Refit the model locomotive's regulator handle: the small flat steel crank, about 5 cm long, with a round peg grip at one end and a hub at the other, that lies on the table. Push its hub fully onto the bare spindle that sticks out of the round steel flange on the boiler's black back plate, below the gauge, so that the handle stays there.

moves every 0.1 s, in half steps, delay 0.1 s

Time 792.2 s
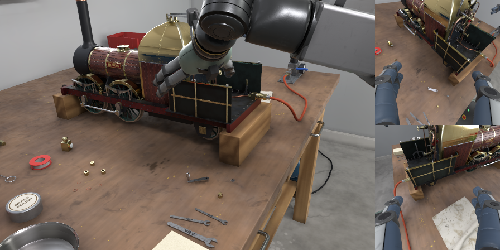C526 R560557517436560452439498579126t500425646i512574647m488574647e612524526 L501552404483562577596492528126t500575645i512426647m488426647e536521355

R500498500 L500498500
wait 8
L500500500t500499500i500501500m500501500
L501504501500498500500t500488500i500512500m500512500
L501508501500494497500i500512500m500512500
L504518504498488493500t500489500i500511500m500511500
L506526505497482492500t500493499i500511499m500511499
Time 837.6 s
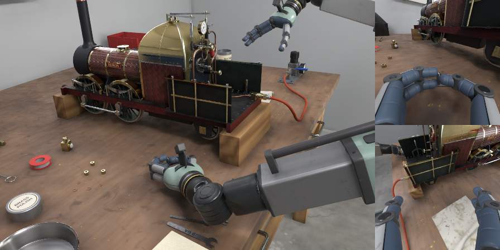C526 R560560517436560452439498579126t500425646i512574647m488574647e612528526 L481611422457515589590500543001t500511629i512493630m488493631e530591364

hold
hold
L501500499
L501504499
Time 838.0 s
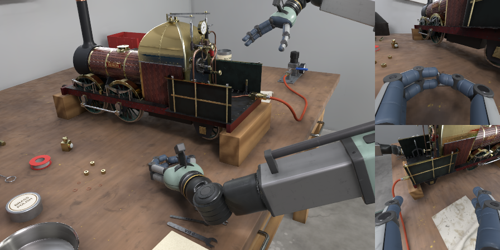C526 R560560517436560452439498579126t500425646i512574647m488574647e612528526 L481611422457515589590500543001t500511630i512492631m488493631e530592364

L501508499
L500510500
L500510500
L500510500
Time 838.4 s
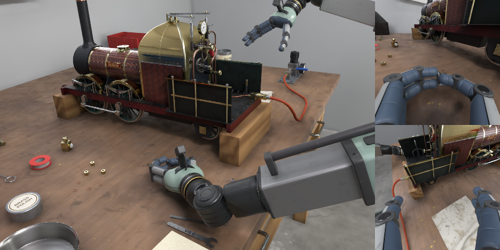C526 R560560517436560452439498579126t500425646i512574647m488574647e612528526 L481612422457515589590500543001t500511630i512492631m488493631e530593364

L500510500
L500510500
hold
L500504500
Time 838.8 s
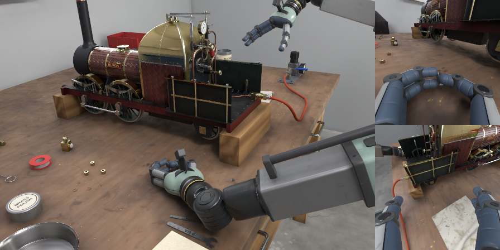C526 R560560517436560452439498579126t500425646i512574647m488574647e612528526 L481614422457515589590500543001t500511630i512492631m488493631e530594364

L500498500
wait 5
Lt500496498i500504498m500503498
Lt500499499i500501499m500501499
Lt500502500i500498500m500498500
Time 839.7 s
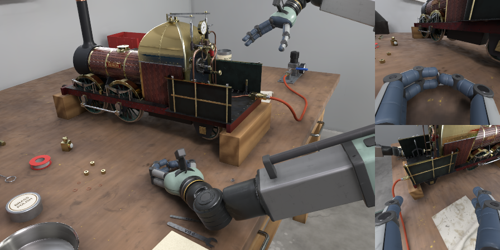C526 R560560517436560452439498579126t500425646i512574647m488574647e612528526 L481614422457515589590500543001t500511630i512492631m488493631e530594364

Lt500504500i500496500m500496500
Lt500507501i500493500m500491500
Lt500508500i500491500m500488500
Lt500505500m500488500
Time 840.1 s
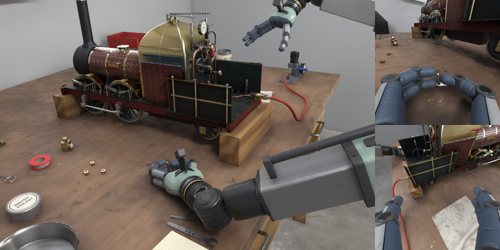C526 R560560517436560452439498579126t500425646i512574647m488574647e612528526 L481614422457515589590500543011t500516630i512487631m488488631e530594364

Lt500502499m500491499
Lm500494499
hold
L500494500m500499500
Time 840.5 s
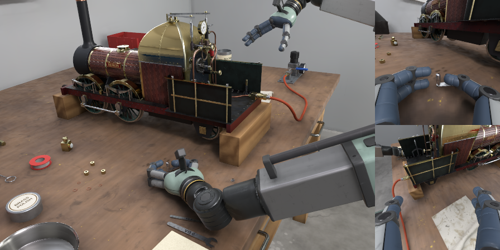C526 R560560517436560452439498579126t500425646i512574647m488574647e612528526 L481614422457515589590500543022t500519629i512482631m488478630e530594364

L500480500i500501499m500501500
L500464500m500503500
L500448500m500504501
L500444497500500494500m500504501
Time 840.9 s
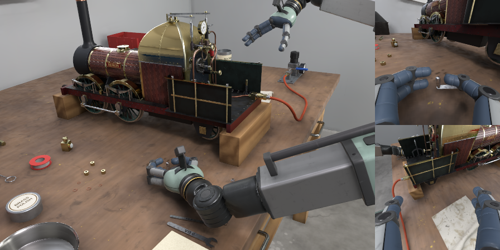C526 R560560517436560452439498579126t500425646i512574647m488574647e612528526 L481611422457515589590500543022t500519629i512482630m488478630e530592364

L502452491498502479500
L502468486497502462500
L501482482492502444500
L501492482488502433500
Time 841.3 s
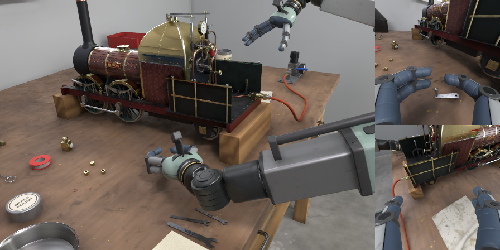C526 R560560517436560452439498579126t500425646i512574647m488574647e612528526 L482604421460520589590492543020t500519629i512482630m488482631e530583363

L499498483484498426500
L499502486478492423500
L498500490474486425500
L498498496469482426500
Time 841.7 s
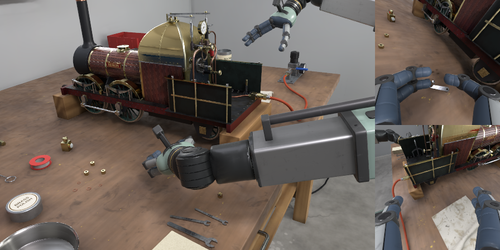C526 R560560517436560452439498579126t500425646i512574647m488574647e612528526 L482604418474545585577457547020t500519629i512482630m488482631e521569363

L497496500467476429500
L497496506463472434500
L499498510460466440500
L501498514456460444500
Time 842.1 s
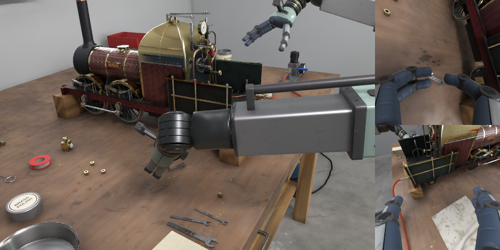C526 R560560517436560452439498579126t500425646i512574647m488574647e612528526 L482604418486569571548442566020t500519629i512482630m488482631e514558372

L504498517454456450500
L506498517453452457500
L511500518451448464500
L517502520450444468500
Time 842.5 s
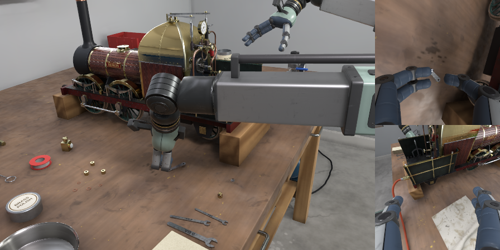C526 R560560517436560452439498579126t500425646i512574647m488574647e612528526 L483605420494588547513454588020t500519629i512482630m488482631e510550386

L521502522451442474500
L525504520449442478500
L525504517454446482500
L523504513460452488500
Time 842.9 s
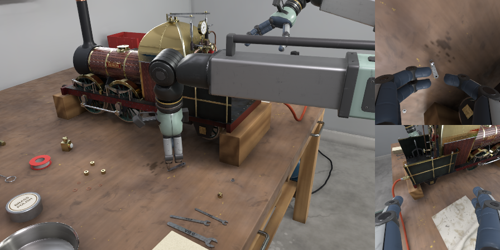C526 R560560517436560452439498579126t500425646i512574647m488574647e612528526 L486606423497598522481478596020t500519629i512482630m488482631e511546399

L518502510470464492500
L513500506480476495500
hold
hold
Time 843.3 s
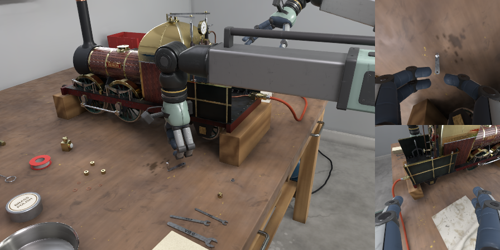C526 R560560517436560452439498579126t500425646i512574647m488574647e612528526 L489606424500600501458499591020t500519629i512482630m488482631e512546412

hold
hold
L503508500
L504520501500498500500
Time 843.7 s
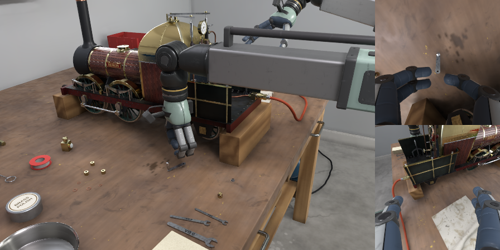C526 R560560517436560452439498579126t500425646i512574647m488574647e612528526 L490606424500600500457500590020t500519629i512482630m488482631e512546413

L506538500500496500500
L504548501
L503548500500496500500
L503542500
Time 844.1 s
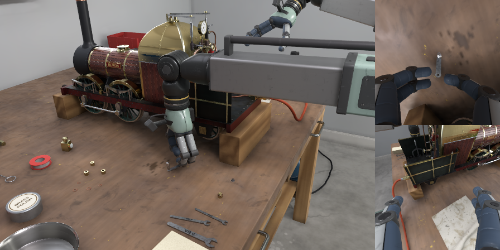C526 R560560517436560452439498579126t500425646i512574647m488574647e612528526 L490613425500600500455500589020t500519629i512482630m488482631e512550413

L501530499
L501520499
hold
hold
